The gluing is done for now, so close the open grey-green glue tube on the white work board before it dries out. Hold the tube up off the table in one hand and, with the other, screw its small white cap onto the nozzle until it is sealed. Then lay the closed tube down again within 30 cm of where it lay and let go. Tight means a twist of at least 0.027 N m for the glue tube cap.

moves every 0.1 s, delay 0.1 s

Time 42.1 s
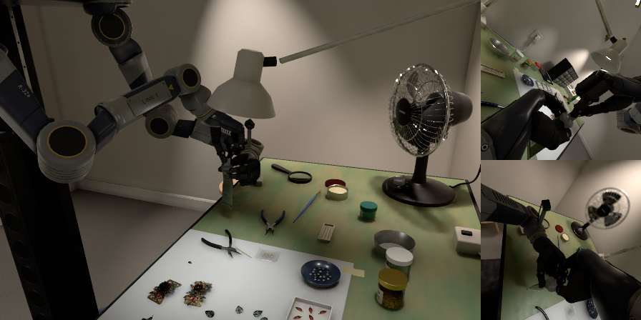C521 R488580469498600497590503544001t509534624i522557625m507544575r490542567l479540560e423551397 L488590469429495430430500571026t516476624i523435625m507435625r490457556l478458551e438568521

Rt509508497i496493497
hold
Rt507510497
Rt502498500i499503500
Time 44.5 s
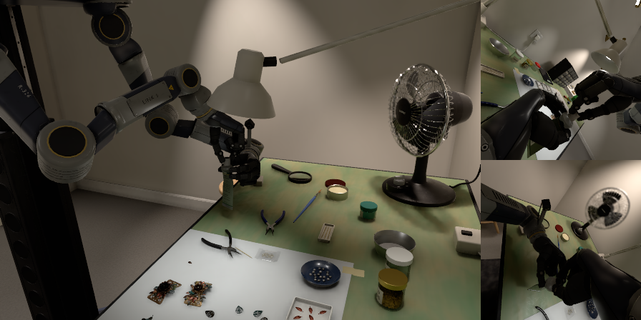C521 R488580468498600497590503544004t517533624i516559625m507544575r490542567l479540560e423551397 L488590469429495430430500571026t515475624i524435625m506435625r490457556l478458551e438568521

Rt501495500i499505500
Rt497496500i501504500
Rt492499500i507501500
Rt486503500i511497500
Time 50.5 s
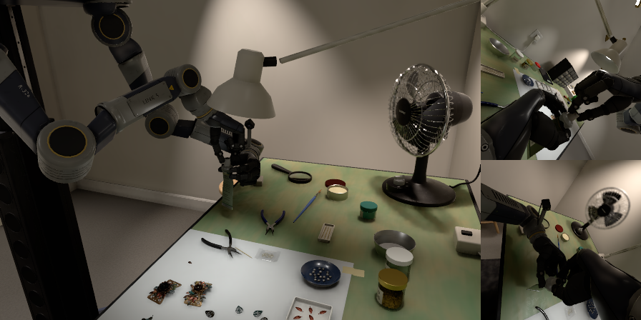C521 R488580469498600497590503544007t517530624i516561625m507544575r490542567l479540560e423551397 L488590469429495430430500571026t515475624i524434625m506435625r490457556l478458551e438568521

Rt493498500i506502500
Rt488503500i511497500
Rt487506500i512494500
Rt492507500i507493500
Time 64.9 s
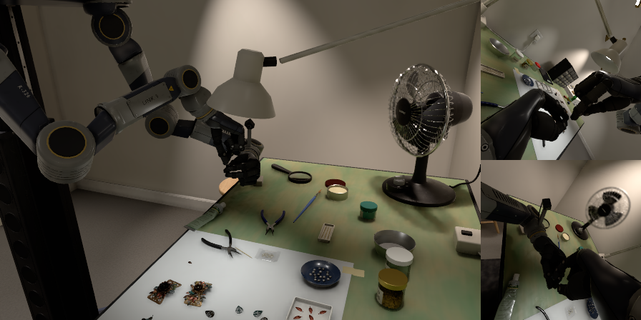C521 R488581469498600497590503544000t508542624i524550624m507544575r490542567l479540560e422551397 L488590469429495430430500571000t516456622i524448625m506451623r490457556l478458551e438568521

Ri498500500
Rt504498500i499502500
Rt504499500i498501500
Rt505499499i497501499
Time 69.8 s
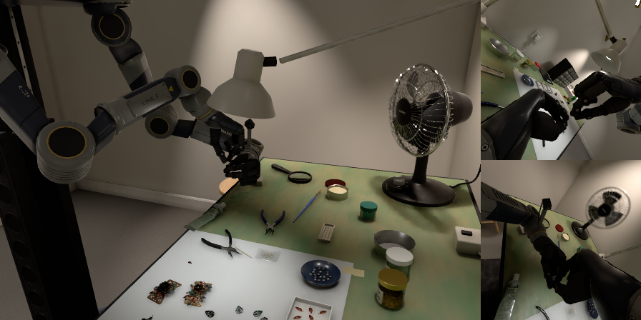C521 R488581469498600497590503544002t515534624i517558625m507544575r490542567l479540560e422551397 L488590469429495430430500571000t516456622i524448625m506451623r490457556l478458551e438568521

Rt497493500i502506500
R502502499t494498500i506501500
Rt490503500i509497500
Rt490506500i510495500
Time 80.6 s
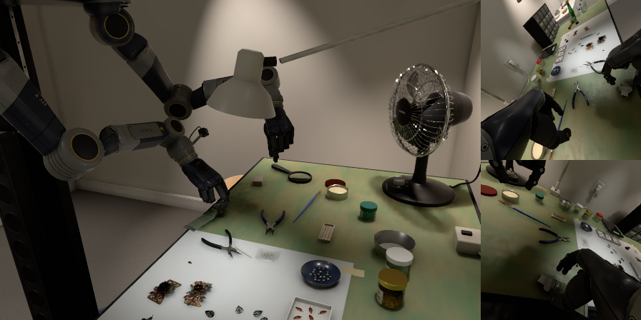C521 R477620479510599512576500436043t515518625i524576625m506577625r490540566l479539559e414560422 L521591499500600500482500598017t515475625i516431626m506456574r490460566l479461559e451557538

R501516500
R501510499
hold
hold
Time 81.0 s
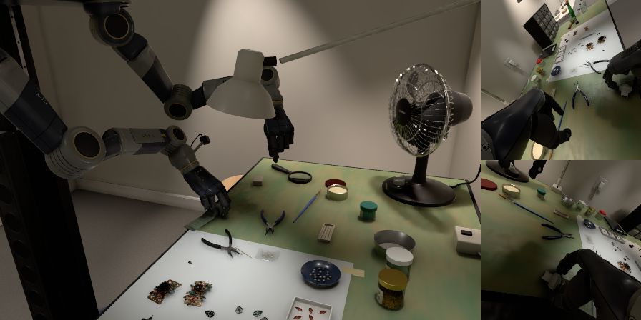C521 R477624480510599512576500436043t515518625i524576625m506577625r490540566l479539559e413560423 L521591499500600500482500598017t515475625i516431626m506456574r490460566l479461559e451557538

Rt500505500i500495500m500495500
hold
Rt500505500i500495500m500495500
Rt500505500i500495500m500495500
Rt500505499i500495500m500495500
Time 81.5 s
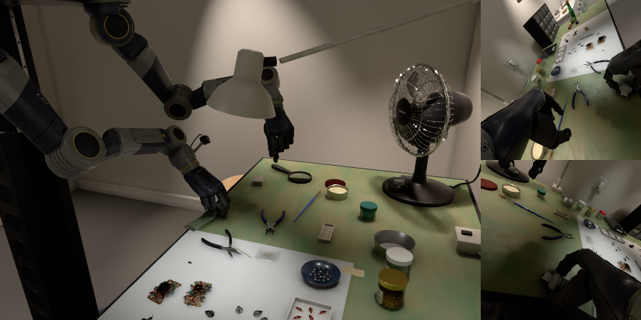C521 R477624480510599512576500436033t515522625i523570625m506571625r490540566l479539559e413560423 L521591499500600500482500598017t515475625i516431626m506456574r490460566l479461559e451557538

Rt500506499i500495500m500495500
Rt500502500i500499500m501500500
Rt500507499i500497499m500498499r500500499
Rt501513497i499495498m500496498r500500497l501500497
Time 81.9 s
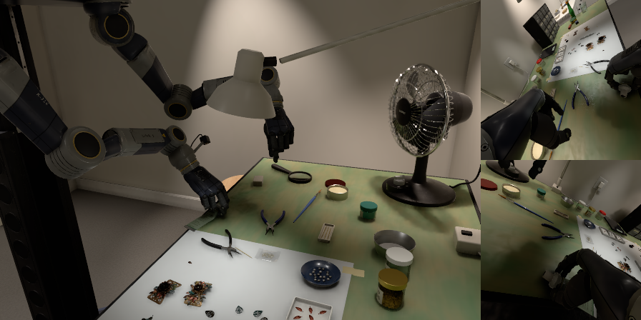C521 R477624480510599512576500436029t515524625i524568626m507569625r490540566l479539559e413560423 L521591499500600500482500598017t515475625i516431626m506456574r490460566l479461559e451557538

Rt501516496i499493498m499493498
Rr500500497
Ri499492498m500493498r500500497l501500497
Rr500500497
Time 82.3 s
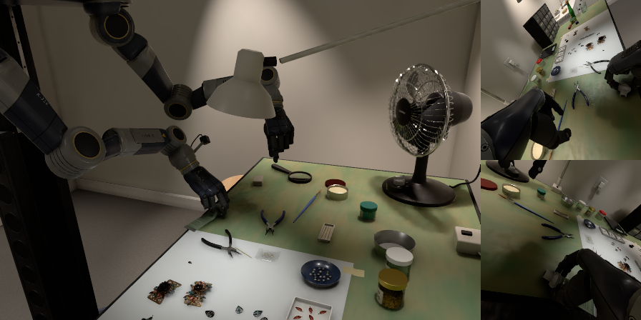C521 R477624480510599512576500436027t515526624i524568625m506568625r490540563l479539556e413560423 L521591499500600500482500598017t515475625i516431626m506456574r490460566l479461559e451557538

Rr500500497
Rr500500497l500500498
R502499499
R504491498
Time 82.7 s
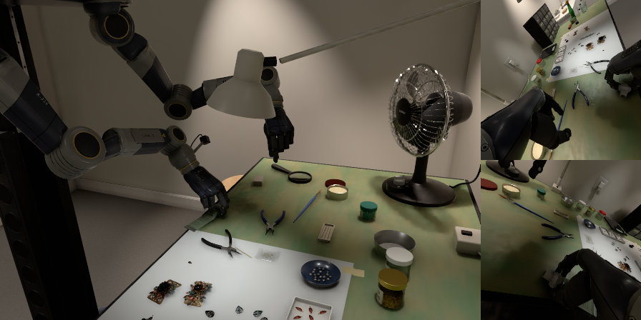C521 R477624480510599512576500436027t515526624i523567625m507568625r491540559l479539553e413560423 L521591499500600500482500598017t515475625i516431626m506456574r490460566l479461559e451557538

R508481495r499501498l500501499
R517473489501500500500e506498490
R523471484502499499500e507497485
R521476482507497497500t502515496r500501499l500501499
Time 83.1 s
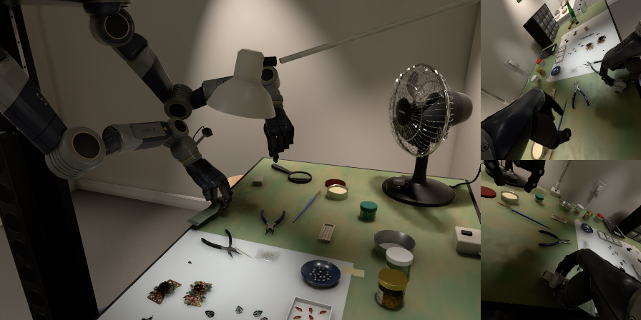C521 R482614476511598514577500436027t515526624i523567625m507568625r490541557l479540552e416559419 L521591499500600500482500598017t515475625i516431626m506456574r490460566l479461559e451558538

R515482484513495496500
R508489486515494495500
R505493488516494494500m499493497r500502499l500501499
R504496490516494494500 L501502499
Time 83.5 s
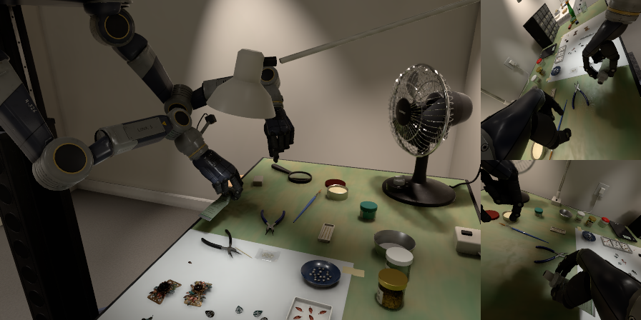C521 R488606471516593533582507442027t515526624i524567625m507568625r490541557l478541551e407564407 L521591499500600500482500598017t515475625i516431626m506456574r490460566l479461559e451558538

R504496490516494494500
R504497490516494494500
R504497490517493494500
R504497490517493494500
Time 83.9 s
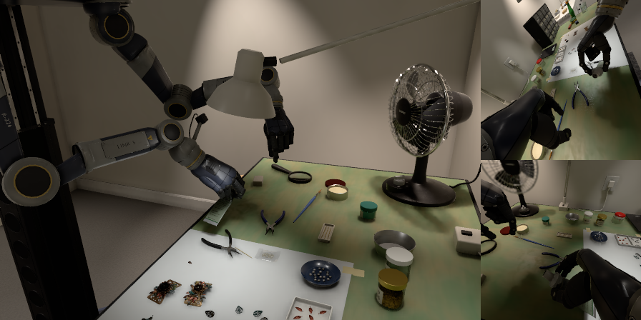C521 R489603468520581556587511453026t515526624i523567625m506568625r490543556l478542551e394568402 L521591499500600500482500598017t515475625i516431626m506456574r490460566l479461559e450558538

R504496490516494494500 L500500497
R504497490516494494500 L497497492
R504498491516493494500e481503493 L493493486500499500500
R504497491516494495500e487500489 L489489479
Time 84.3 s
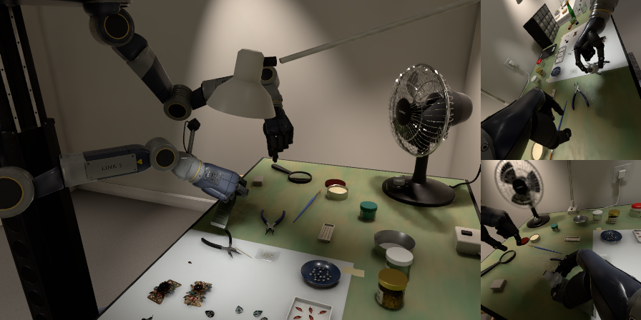C521 R491600464520562576593513465026t515526624i523567625m506568625r490543556l478542551e387570399 L520590497500600500482500598017t515475625i516431626m506456574r490460566l479461559e449559537

R504498491515494495500e491499487 L487486475500499500500
R504499492514494495500e493499490 L486485473500499500500
R504500493513495496500e492501499 L485485473500499500500
R505500493513495496500e491504509 L484484472
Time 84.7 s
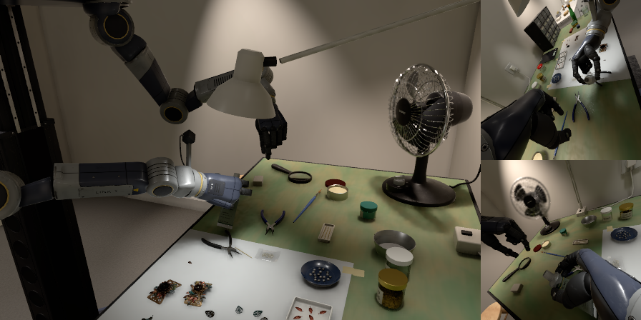C521 R492598461517543589596511475026t515526624i523567625m506568625r490543556l478542551e388568393 L513583487500600500480500598017t515475625i516431626m506456574r490460566l479461559e447561535

R505500492515494495500e492506514 L482483469500499500500
R505499492516493494500 L481484466
R505498491517493494500 L480489462500499501500
R506498491516494494500 L481495461
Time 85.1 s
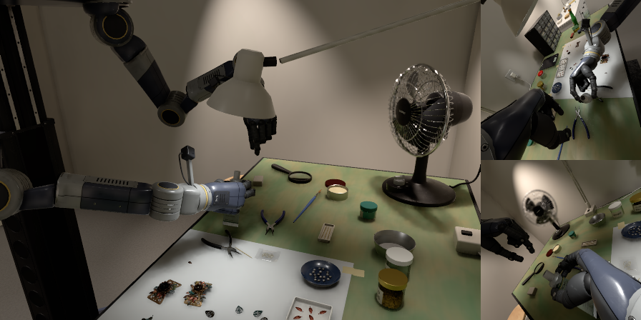C521 R493595459511521597599508487026t515526624i523567625m506568625r490543556l478542551e391568397 L504575473501600500479500598017t515475625i516431626m506456574r490460566l479461559e447562531

R506499492515495494500 L483501464
R506500494513495495500 L486505470499500500500
R505501495510496497500 L490506477
R504501497506497498500 L494504485
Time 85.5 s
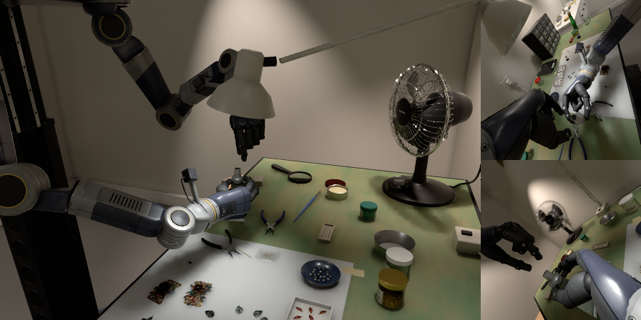C521 R494593456504499600600501496026t515526624i523567625m506568625r490543556l478542551e399566398 L496575459500600500479500598017t515475625i516431626m506456574r490460566l479461559e447564526

R503503498503499499500 L498503492
R502503499
hold
hold
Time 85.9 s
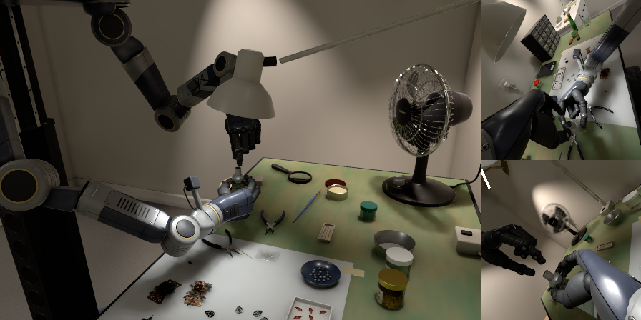C521 R494592455503495600600500497026t515526624i523567625m506568625r490543556l478542551e400566399 L495576456500600500479500598017t515475625i516431626m506456574r490460566l479461559e446564526

hold
L502509500500500501500i500501500
Rt501517496i499491498m500492498 L502516500499500502500
Rt501518495 L501517500t500499500
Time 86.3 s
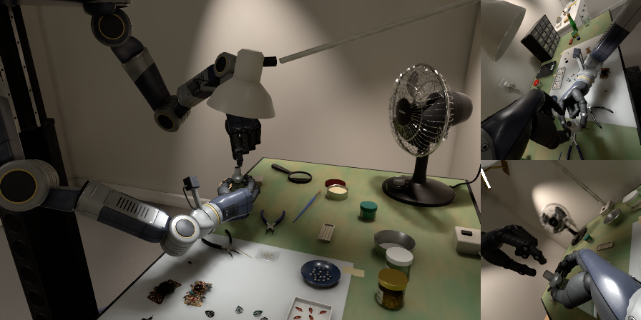C521 R494592455503495600600500497026t515526624i523567625m506568625r490543556l478542551e400566399 L495578456499600500479500598017t515475625i516431626m506456574r490460566l479461559e445565525

Ri499490498 L501515499
L501510498i499500500
Rm499491497
hold
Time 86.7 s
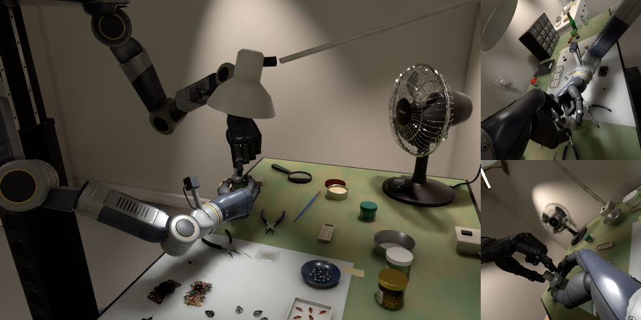C521 R494592455503495600600500497026t515526624i524567626m506568625r490543556l478542551e400566399 L495583456498600499478501598016t515474625i515431626m506456574r490460566l479461559e443566525

hold
L501501499t500497499i501504499
L500501499t500491498i501509498m500500498r500500499l500500499
Lt500497499i500504499m501500500r500501500l501500500
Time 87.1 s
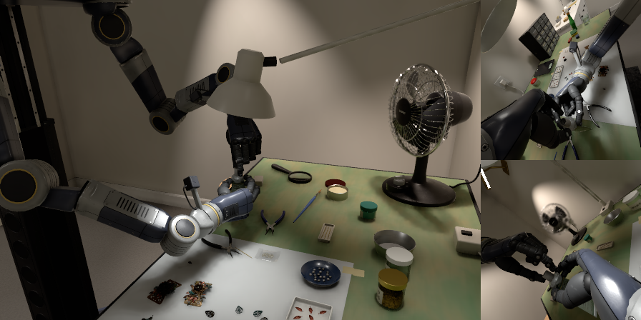C521 R494592455503495600600500497026t515526624i523567626m506568625r490543556l478542551e400566399 L495583456498600499478501598013t515473624i516433625m506456574r490460566l479461559e442566525

Lt500493498i500507498m500500499r500500498l500500499
Lt501489497i502511497m500500497r500500497l501500497
Lt501488497i502511497
Lt501490497i501509497m500500501r500500501l500500501
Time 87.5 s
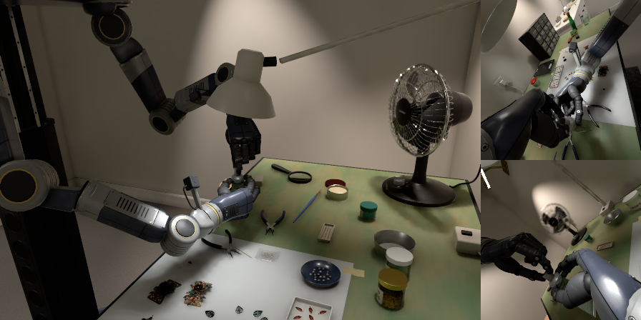C521 R494592455503495600600500497026t515526624i523567626m506568625r490543556l478542551e400566399 L495583456498600499478501598004t515467623i516440624m506456571r490460563l479461557e442566525

Lt500501499i499498499m500500504r500500504l500500504
Lt500506500i499494500m500499505r500500505
Lm500499504l500500503
Lt501504500m500499503r500500503l500500502
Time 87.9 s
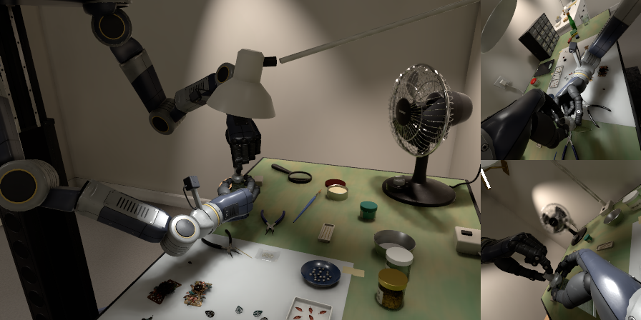C521 R494592455503495600600500497026t515526624i523567626m506568625r490543556l478542551e400566399 L495583456498600499478501598008t515470623i516437623m507456575r490460567l479461560e442566525

Lm500500503l500500502
Lt502501500l500500502
Lt501497500i500503500m500500502r500500501
Lt501491499i501509499r500499501
Lt500485497i502514497r500499502l500500501
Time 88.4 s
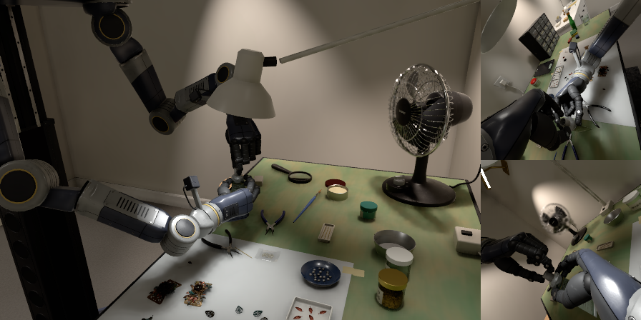C521 R494592455503495600600500497026t515526624i523567626m506568625r490543556l478542551e400566399 L495583456498600499478501598008t517470623i516438624m507456579r490460570l479461563e442566525

Lt497486497i502514496m500499501
hold
Li502511496
Lt498487496i503511496
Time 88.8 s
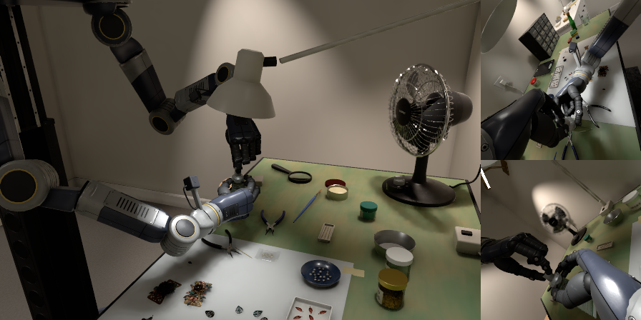C521 R494592455503495600600500497026t515526624i523567626m506568625r490543556l478542551e400566399 L495583456498600499478501598004t514467623i516441623m507455580r490459572l479461564e442566525

L502502499i504512496
Lt498486496i504512496
Lt498486497m499500501l500499501
Lt499485497i502513496
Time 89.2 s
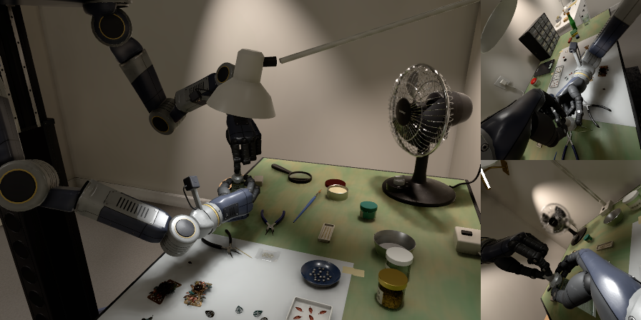C521 R494592455503495600600500497026t515526624i523567626m506568625r490543556l478542551e400566399 L495583457498600499478501598002t511465623i522442624m506455580r490459572l479461564e442566525

Lt500485497
L501502499t502489498i500510497r500500501
Lt500494499i500505498
Lt495501500i503498500
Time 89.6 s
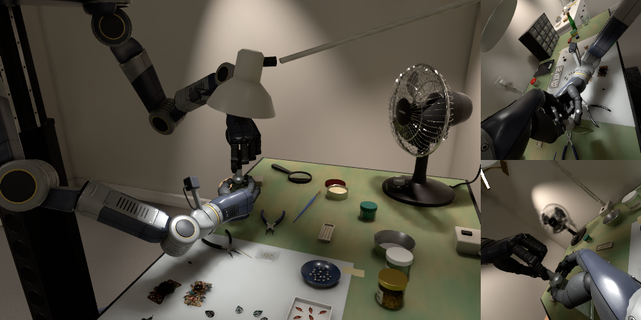C521 R495592455504495600600500496026t516527624i523568626m506567625r490543556l478542551e400566399 L494583457498600499478501598000t509461623i525447623m506455581r490459572l478460565e442566525

Lt491505500i505494501
Lt495506500i503493501
Lt502507499i497492500
Lt510507500i491493500
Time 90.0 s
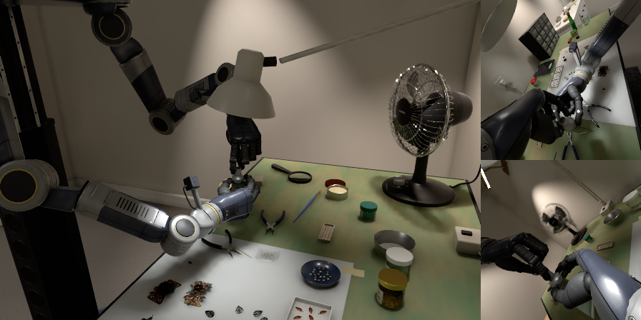C521 R494592455503495600600500497026t515527624i523568626m506567625r490543556l478542551e400566399 L495583457498600499478501598004t503467623i528440624m506455581r490459572l478460565e442566525

Lt512506500i488494500
Lt499499500i501501500
Lt502500501i498499502m500501496r500500497l500500498
Lt503501501i497499502m501502493r500501494l500501495
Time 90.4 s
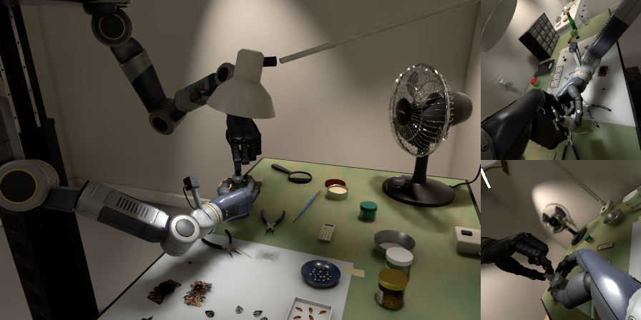C521 R494592455503495600600500497026t515527624i523568626m506567625r490543556l478542551e400566399 L495583457498600499478501598009t509470623i522436624m506455580r490459572l478460565e442566525

Lt506505501i494497501
Lt503507500i496494500
hold
hold
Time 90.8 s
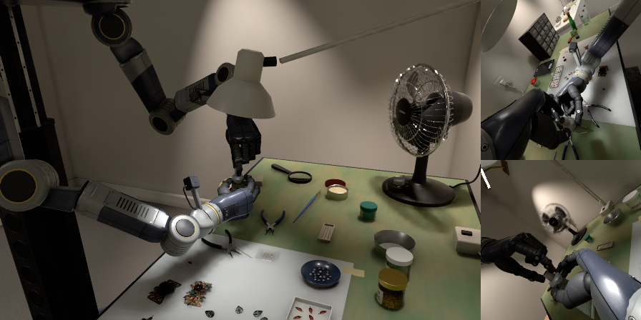C521 R494592455503495600600500497026t515527624i523568626m506567625r490543556l478542551e400566399 L495583457498600499478501598018t515477624i516430625m507457574r490460567l478461560e442566525

Lt500501500i499499500
L501496499t500508500i499492500e496501504
L502487500t501513500i500487500
L505484508500499500500t500512500
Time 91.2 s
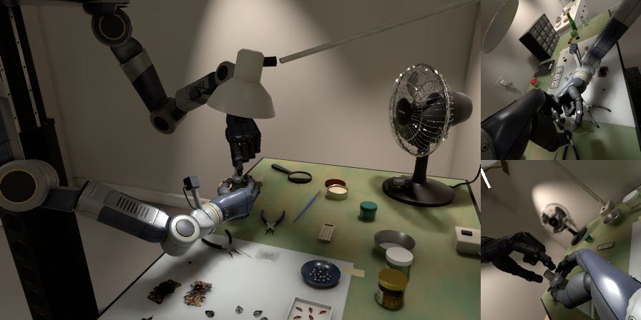C521 R494592455503495600600500497026t515527624i523568626m506567625r490543556l478542551e400566399 L495580457499600499478501598029t515484624i515422626m507457574r490460567l478461560e444565526

L508486519500498500500t500507500
R501505498499501502500 L511492530500496500500
R500505497498504504500 L513499539501495500500
R498505495496507506500 L514503543501495500500
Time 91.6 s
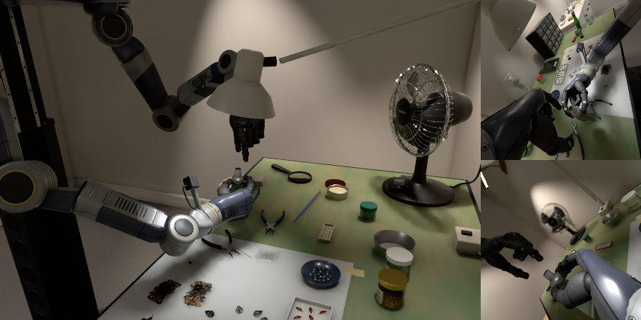C521 R494593455506497600600503494026t515527624i523568626m506567625r490543556l478542551e397567398 L499576470499600499473501596039t515491624i515416625m507457574r490460567l478461560e443565529

R496505493495509508500 L515503544501495500500
R496505492494511510500 L514503541501495500500
R496506492494512511500 L513503537501496500500
R496506491493512511500 L511503529501497500500e490500509
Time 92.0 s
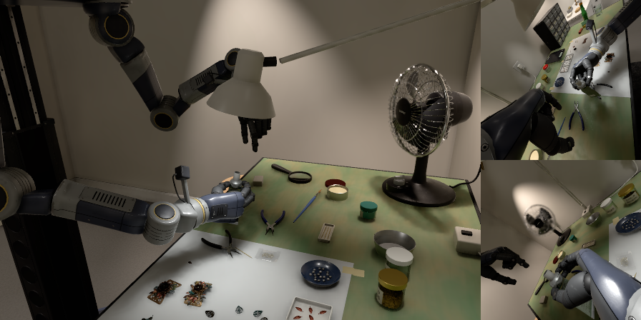C521 R492594451522507597596516477026t515527624i523568626m506567625r490543556l478542551e383571400 L505576488499600499466500594039t515491624i515416625m507457574r490460567l478461560e440565533

R496506491493512511500 L509503521501498500500e491500508
R496505492494512511500t501517496i499489497 L506502512
R496505493494512511500 L503502503500499500500
R497506492493513512500 L501501499
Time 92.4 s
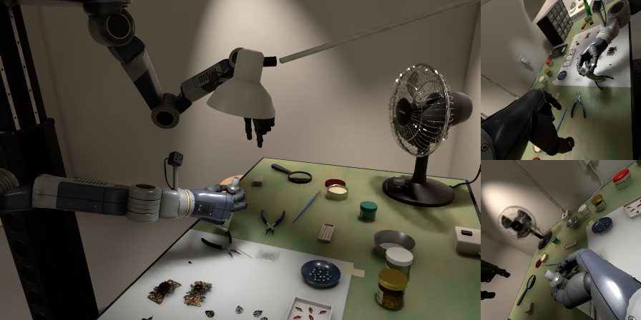C521 R490596448537522590586528458026t515526625i524567626m506567625r490543556l478542551e373572406 L507577495500600500464500593039t515491624i515416625m507457574r490460567l478461560e440564535

R497506491493513512500
R496506491493512512500
R496507492493512512500
R497506492493513512500
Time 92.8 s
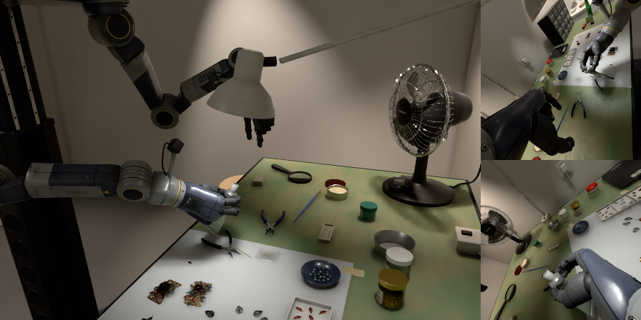C521 R488598444548538579570537439026t514526625i524567626m506567625r490543556l478542551e369573411 L507576495500600500464500593039t515491624i515416625m507457574r490460567l478461560e440564535

R497505493493513512500
R497505492493513512500
R497505492493513512500
R497505493493513511500e509499489
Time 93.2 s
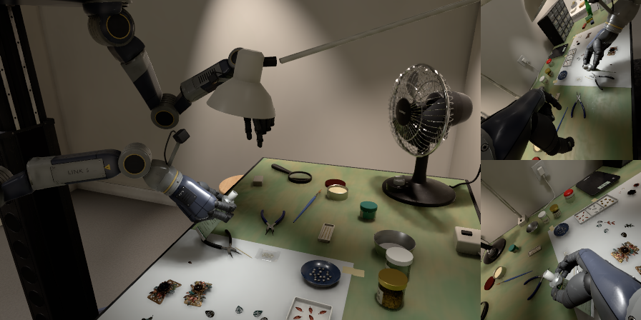C521 R486600440554555563549540423026t514526625i524567626m506567625r490543556l478542551e372573408 L507577495500600500464500593039t515491624i515416625m507457574r490460567l478461560e440564535

R497505493493512511500e514498486
R497505492493512512500
R497506493493512512500
R498506493493513512500
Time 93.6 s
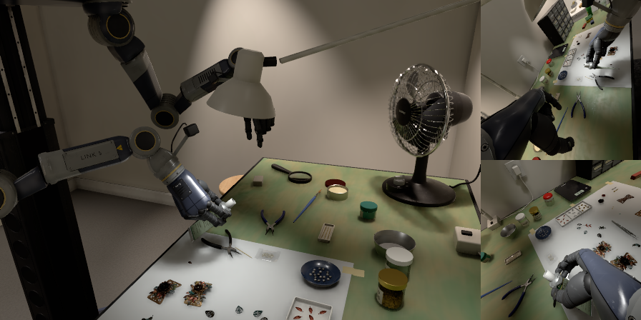C521 R484602436554571546527538411026t514526625i524567626m506567625r490543556l478542551e384570400 L507577495500600500464500593039t515491624i515416625m507457574r490460567l478461560e440564535

R498506493494513512500
R498505493493512512500
R497505493493512512500
R498505493493512511500
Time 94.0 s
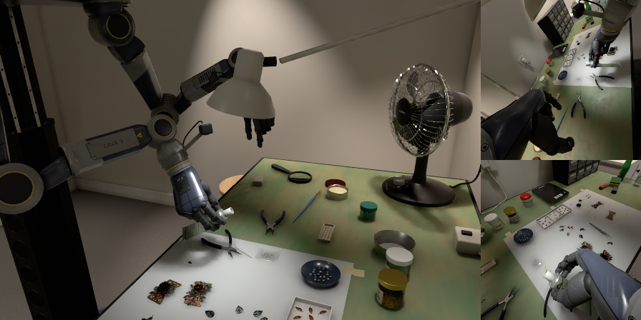C521 R482604433547584528502531405026t514526625i524567626m506567625r490543556l478542551e398566398 L507577495500600500464500593039t515491624i515416625m507457574r490460567l478461560e440564535

R498505492493512511500
R498505492493512512500
R498506493493512512500t503518495m500492497
R498506493493512512500
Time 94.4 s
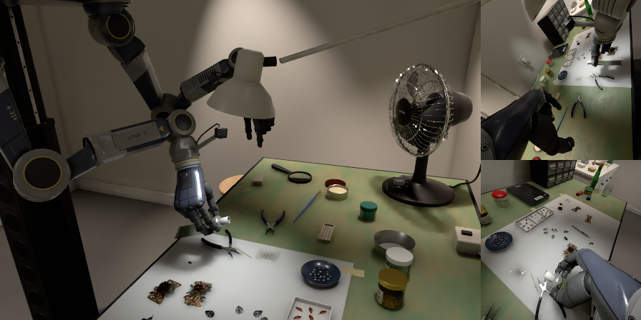C521 R480606429536593511479519404026t515526625i524567626m506567625r490543556l478542551e409562402 L507577495500600500464500593039t515491624i515416625m507457574r490460567l478461560e440564535

R499505492494513512500
R499508492494513511500
R499513493493512511500
R499522494495509509500
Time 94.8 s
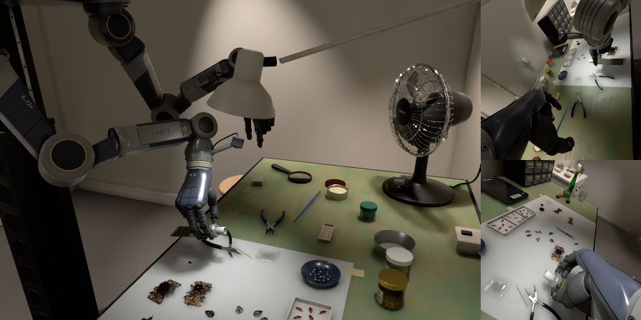C521 R478609425519598495459504409026t515526625i524567626m506567625r490543556l478542551e419556409 L507577495500600500464500593039t515491624i515416625m507457574r490460567l478461560e440564535

R501531497498504504500
R502531499
R502523499500500500500
R501517499
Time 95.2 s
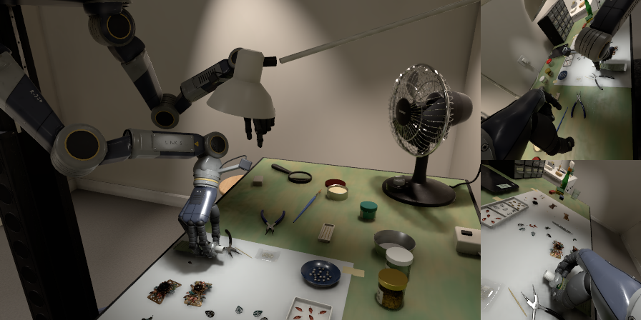C521 R477621424515599493455500411026t515526625i524567626m506567625r490543556l478542551e420555413 L507576495500600500464500593039t515491624i515416625m507457574r490460567l478461560e440564535

R502514499
R502510500
hold
hold
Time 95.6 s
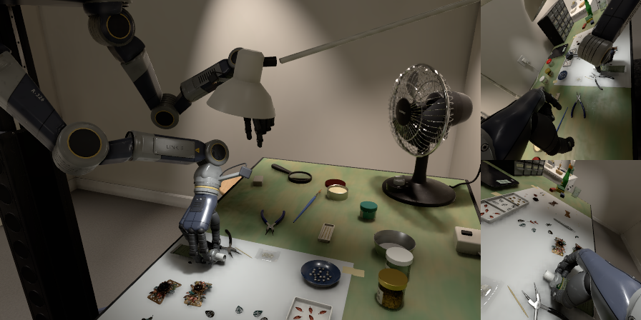C521 R477624424516598493455500411026t515526625i524567626m506567625r490543556l478542551e421555414 L507576495500600500464500593039t515491624i515416625m507457574r490460567l478461560e440564535

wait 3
L502501498
hold
L502501499
hold
R502502499
hold
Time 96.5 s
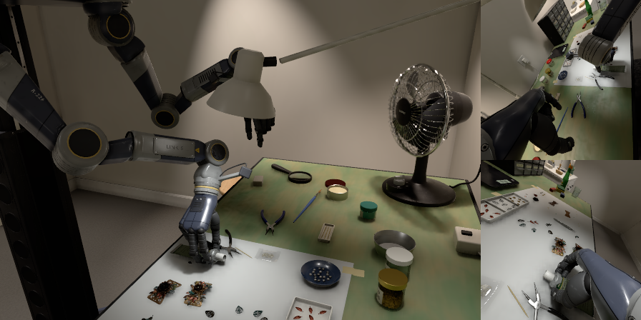C521 R477623424515599493455500411026t515526625i524567626m506567625r490543556l478542551e420555414 L507576495500600500464500593039t515491624i515416625m507457574r490460567l478461560e440564535

hold
R502503500
hold
Rt501510498i499494499m500496499
Rt500501500i500499500m500499500
Rt500499500i500501500m500501500
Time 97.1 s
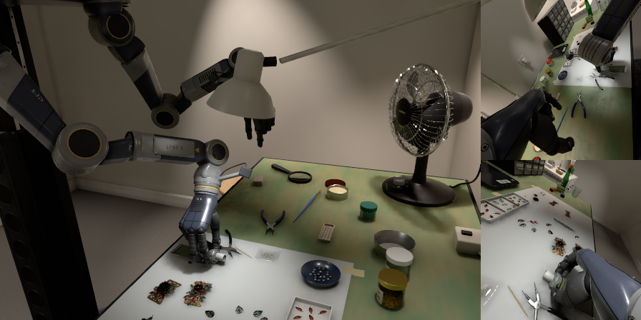C521 R477623424515599493455501411027t515525625i524567626m506567625r490543556l478542551e420555414 L507576495500600500464500593039t515491624i515416625m507457574r490460567l478461560e440564535

Rt500497500i500503500m500503500
Rt500497500i500504500m500504500
Rt500493500i500507500m500507500r500499502l500499501
Ri500507499m500506500r500498504l500499503
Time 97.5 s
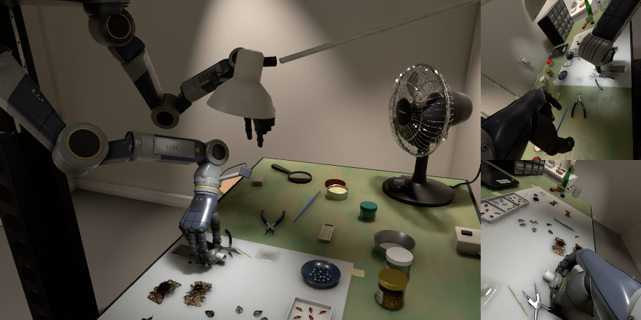C521 R477624424516599493455501411036t515521625i524572626m506572625r490543556l478542551e420555414 L507576495500600500464500593039t515491624i515416625m507457574r490460567l478461560e440564535

Rr500499503l501498506
Rr500499506l500499504
Rt500500499i500500501r500499505
R502498499r500499505l500500502
